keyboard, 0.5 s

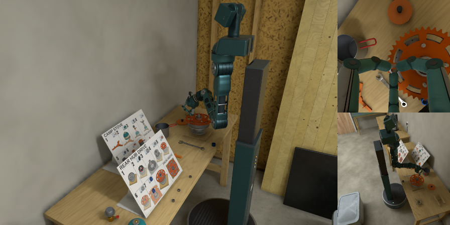R 138 802 1720, -19 91 36, 92 30 -25, 13, tips 0 -15 135, 13 7 135, -13 7 135. Base. Camera 996, -1 42 91, 100 2 0

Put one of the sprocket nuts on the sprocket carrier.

> d80 r1 w19 k13 e15 l4 x13
